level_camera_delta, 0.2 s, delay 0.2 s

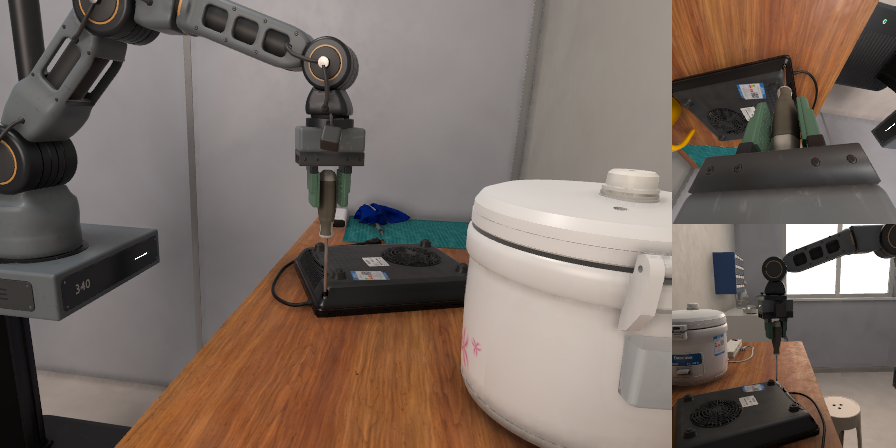R -8 119 652, 1 100 1, -98 1 -21, 32. Camera 313, 1 24 97, 100 -4 0

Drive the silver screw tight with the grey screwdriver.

R499504498501612501468
